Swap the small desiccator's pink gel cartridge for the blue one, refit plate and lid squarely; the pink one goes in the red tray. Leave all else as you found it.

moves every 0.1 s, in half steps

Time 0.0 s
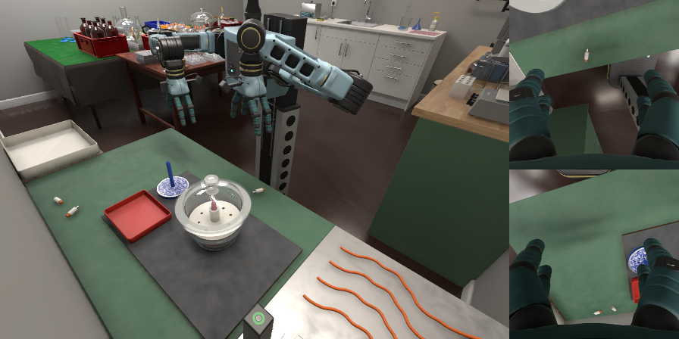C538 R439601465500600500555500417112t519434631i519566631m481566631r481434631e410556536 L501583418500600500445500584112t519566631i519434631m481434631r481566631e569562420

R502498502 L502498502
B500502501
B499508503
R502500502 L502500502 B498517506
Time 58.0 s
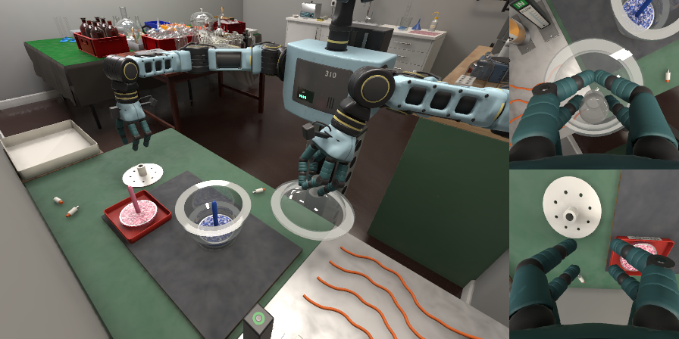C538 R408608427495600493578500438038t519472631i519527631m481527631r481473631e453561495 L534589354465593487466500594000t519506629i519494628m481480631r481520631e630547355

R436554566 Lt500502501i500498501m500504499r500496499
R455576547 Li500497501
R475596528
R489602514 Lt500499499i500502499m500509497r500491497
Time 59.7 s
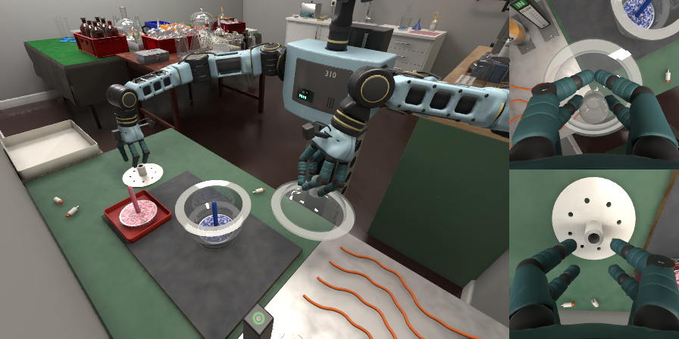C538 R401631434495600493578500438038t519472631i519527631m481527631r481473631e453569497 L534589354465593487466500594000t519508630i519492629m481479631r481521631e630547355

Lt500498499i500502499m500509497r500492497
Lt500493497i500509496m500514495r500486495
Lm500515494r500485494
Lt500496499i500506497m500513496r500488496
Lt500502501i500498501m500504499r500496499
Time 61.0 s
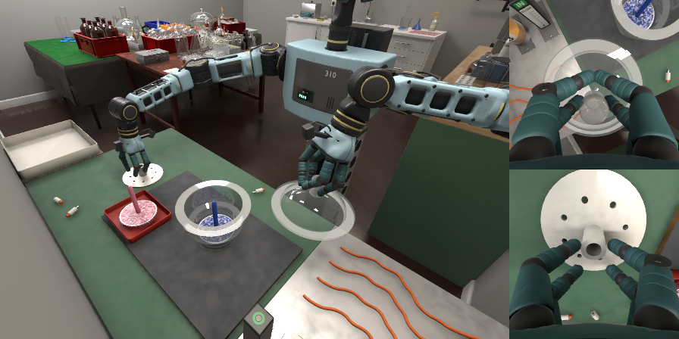C538 R400640433495600493578500438030t519477631i519523631m481523631r481478631e454573493 L534589354465593487466500594000t519506629i519494628m481480631r481520631e630547355

R502506500t500503499r500504499 Lt500502501m500504499r500496499
Rt500507498i500490498m500490498r500510498 Lt500499499i500502499m500508497r500492497
Rt500510497i500487496m500486496r500514496 Lt500495497i500508496m500513495r500487495
Rt500511496i500484494m500484494r500515494 Lt500494497i500511496m500516495r500484495
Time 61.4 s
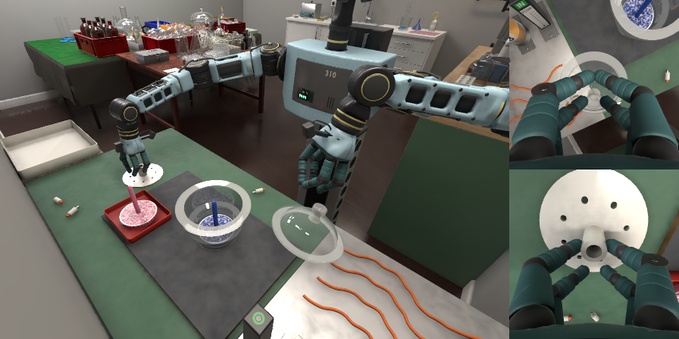C538 R400641433495600493578500438022t519481630i519519630m481513629r481488629e454573493 L534588354465593487466500594000t519507629i519494628m481487628r481513628e630547355

Lm500510497r500490497
Rt500512496i500482494m500492497r500508497 Lt500506502i500494503m500498503r500502503
R502498502m500496499 Lt500505502i500495502m500494504r500507504
Rr500504499 Lt500505502i500493502m500496504r500504504
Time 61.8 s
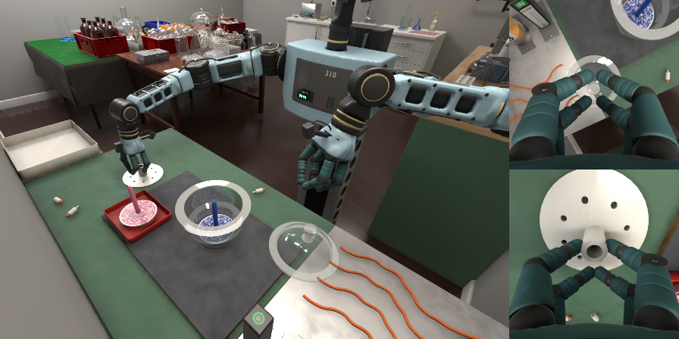C538 R400641433495600493578500438022t519482630i519519631m481507627r481494626e454573493 L534588354465593487466500594004t519511630i519491630m481489630r481512630e630547355

Lt500502501i500496501
hold
hold
R502490500
R502476500
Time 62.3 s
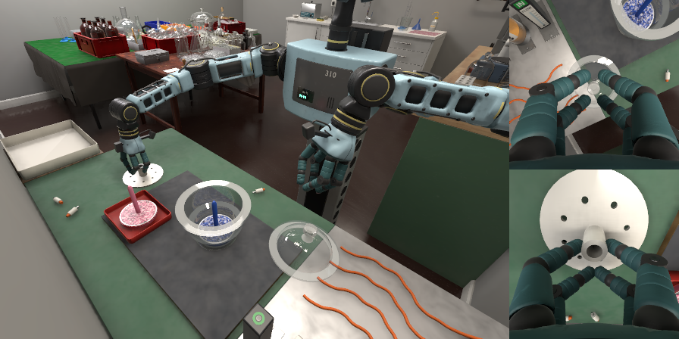C538 R400641433495600493578500438022t519482630i519519631m481507627r481494626e454573493 L534588354465593487466500594008t519512631i519488631m481488631r481512631e630547355

R502450500
R502422502
R504392503
R504372501
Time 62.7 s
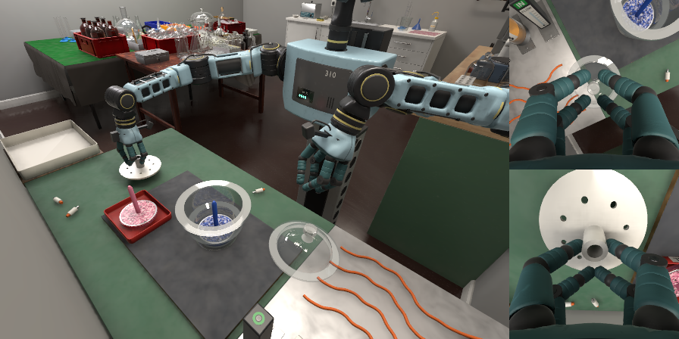C538 R400629433494600492578500438022t519482630i519520631m481507627r481494626e454570495 L534588354465593487466500594008t519512631i519488631m481488631r481512631e630547355

R504362501e494444499
R504360501
R509372495
R521396485
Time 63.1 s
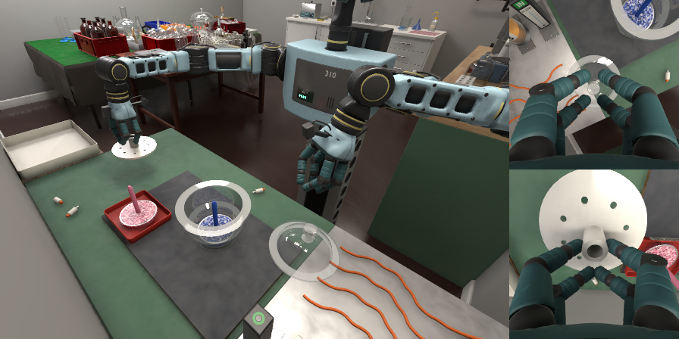C538 R400608433494600492578500438022t519482630i519520631m481507627r481494626e453561496 L534588354465593487466500594008t519512631i519488631m481488631r481512631e630547355

R542428467
R564458444
R584480425
R598490413
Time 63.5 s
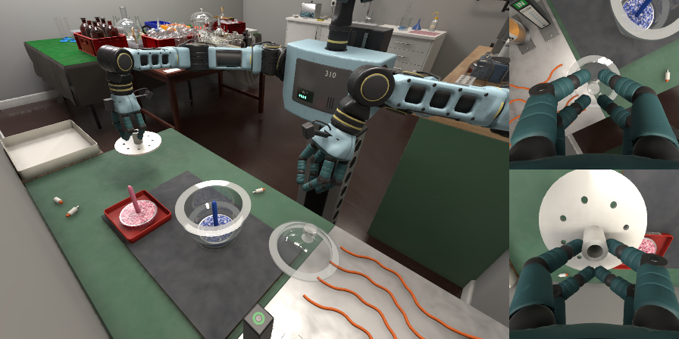C538 R410602424494600493578500438022t519482630i519520631m481507627r481494626e453559493 L534588354465593487466500594008t519512631i519488631m481488631r481512631e629547355

R605496408e506498452
R609496407e509492449
R609496407t500511497i500481492
R610496405
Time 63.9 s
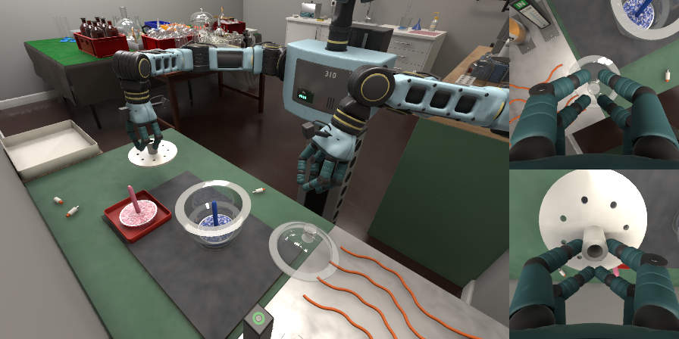C538 R427601409494600493578500438022t519482630i519519631m481507627r481494626e454558486 L534588354465593487466500594008t519512631i519488631m481488631r481512631e629547355

R610498405
R608498405
R607498407
R607498407
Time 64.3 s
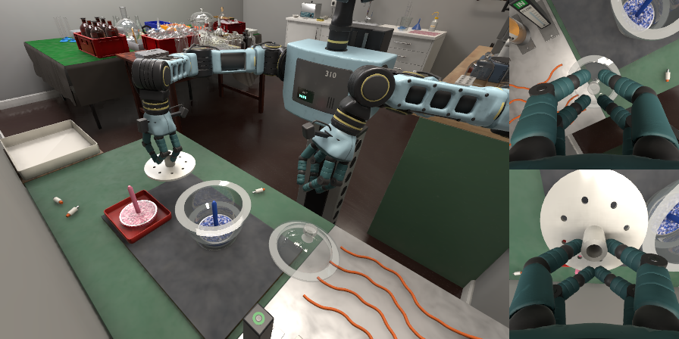C538 R443601393494600493578500438022t519481631i519519631m481507627r481494626e458558474 L534588354465593487466500594008t519512631i519488631m481488631r481512631e629547355

R609498407e546492408
R609498407
R609496407
R607498407
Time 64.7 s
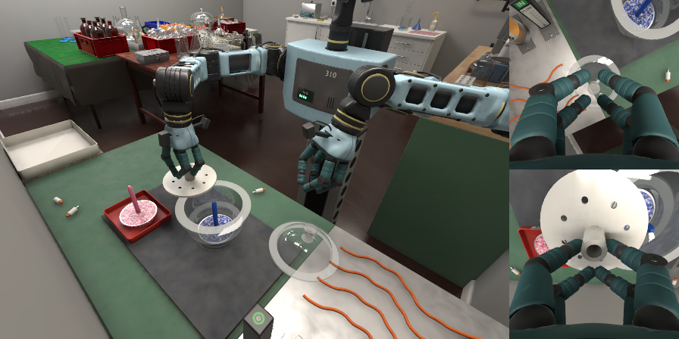C538 R461601378494600493578500438022t519481631i519519631m481507627r481494626e466557460 L534588354465593487466500594008t519512631i519488631m481488631r481512631e630547355

R600498414
R590498424
R569500443
R545506465
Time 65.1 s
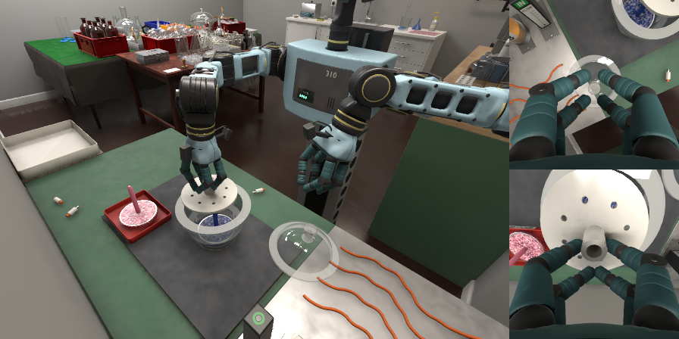C538 R474602366495600493578500438022t519481631i519519631m481507627r481494626e478556447 L535588354465593487466500594008t519512631i519488631m481488631r481512631e630547355

R525508484
hold
R504500501
R502498502
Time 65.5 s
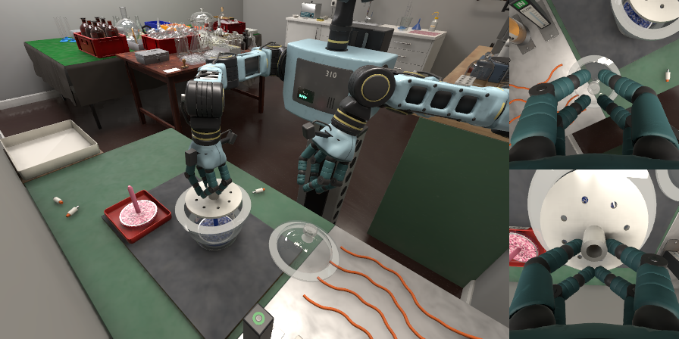C538 R476603364495600493578500438022t519481631i519519631m481507627r481494626e481557445 L534588354465593487466500594008t519512631i519488631m481488631r481512631e629547355

hold
hold
hold
hold
